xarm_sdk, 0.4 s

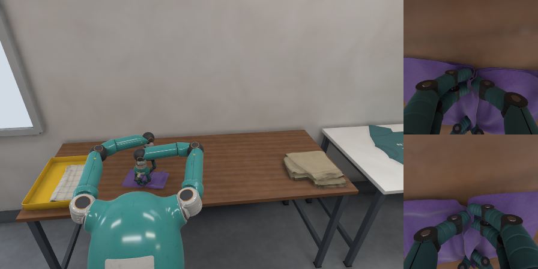R 458 30 819, 16 6 -99, 18 98 9, 0, tips 0 -9 145, 12 4 146, -12 3 147. L 564 8 819, -11 10 -99, -20 -98 -8, 0, tips 0 9 145, 12 -7 145, -12 -5 147. Base. Camera -756 -212 1877, 85 -8 -52, -9 -100 0
right.set_servo_cartesian([458.0, 29.6, 818.8, 174.6, 8.3, 168.6])
right.set_gripper_position(0)
right.move_thumb(0.0, -8.6, 145.5)
right.move_index(11.5, 4.1, 145.9)
right.move_middle(-11.5, 3.3, 147.4)
left.set_servo_cartesian([563.6, 8.4, 818.8, -175.5, 7.3, -11.2])
left.set_gripper_position(0)
left.move_thumb(0.0, 8.5, 145.3)
left.move_index(11.5, -6.5, 145.5)
left.move_middle(-11.5, -5.3, 147.1)
base.move(0.0, 0.0, 0.0)

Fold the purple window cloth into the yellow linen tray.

right.set_servo_cartesian([457.5, 30.0, 839.7, 175.3, 8.4, 168.7])
right.move_thumb(0.0, 17.6, 130.2)
right.move_index(11.5, -13.9, 135.8)
right.move_middle(-11.5, -19.2, 134.8)
left.set_servo_cartesian([564.6, 9.4, 839.5, -175.9, 7.6, -10.7])
left.move_thumb(0.0, -17.8, 129.5)
left.move_index(11.5, 11.5, 136.5)
left.move_middle(-11.5, 16.9, 134.8)
